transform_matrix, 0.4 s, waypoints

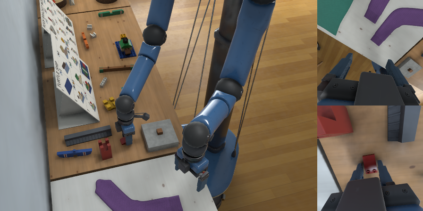R 490 -24 20, 0 0 -100, -32 -95 0, 41. L 528 394 262, 0 0 -100, 0 -100 0, 94. Base. Camera 1017 788 1258, -45 -52 -73, -77 64 2
right matrix: 0.948 -0.319 0.001 0.490 -0.319 -0.948 -0.003 -0.024 0.002 0.002 -1.000 0.020; gripper: 0.041
left matrix: 1.000 0.000 -0.001 0.528 0.000 -1.000 0.000 0.394 -0.001 0.000 -1.000 0.262; gripper: 0.094
base: 0.000 0.000 0.000

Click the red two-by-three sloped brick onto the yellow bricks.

right matrix: 0.951 -0.311 0.002 0.489 -0.311 -0.951 -0.002 -0.025 0.002 0.002 -1.000 0.021; gripper: 0.001
left matrix: 1.000 0.000 0.000 0.527 0.000 -1.000 0.000 0.394 0.000 0.000 -1.000 0.262
